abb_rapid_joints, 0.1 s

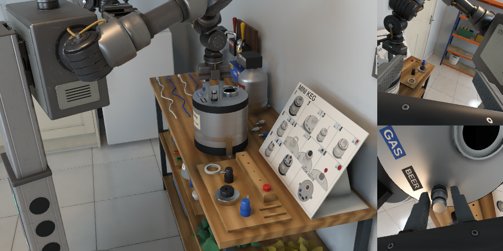R joints 110 5 -128 91 -54 20 -69, 551 -94 232, 0 0 -100, 90 -44 0, 34. L joints 30 53 10 128 -64 45 -96, 376 229 486, -4 -99 -11, -100 3 7, 110. Torso joints 794. Camera -233 -1286 833, 44 78 -45, 86 -51 -5
T_ROB_R: MoveAbsJ [110.1,5.4,-127.7,90.6,-54.2,19.6,-69.1], vmax, fine, tool0;
T_ROB_R: g_MoveTo 33.6;
T_ROB_L: MoveAbsJ [30.0,53.1,9.5,128.0,-64.4,45.3,-95.7], vmax, fine, tool0;
T_ROB_L: g_MoveTo 110.0;
Set_torso [793.8];

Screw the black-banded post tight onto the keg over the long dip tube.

T_ROB_R: MoveAbsJ [110.5,5.0,-128.8,90.7,-53.0,19.9,-98.6], vmax, fine, tool0;
T_ROB_L: MoveAbsJ [29.9,53.1,9.5,127.9,-64.4,45.2,-95.8], vmax, fine, tool0;
Set_torso [794.9];
